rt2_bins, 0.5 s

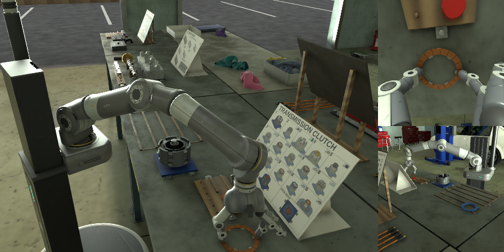R 284 -708 874, 1 -1 -100, 88 -48 2, 87, tips 0 -57 176, 30 121 160, 0 54 178, -30 121 160. Base. Camera -273 -1195 1601, 53 72 -45, 80 -60 0

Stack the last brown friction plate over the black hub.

0 129 140 141 128 128 128 134 128 131 127 128 118 137 128 123 127 128 117 137 128 128 128
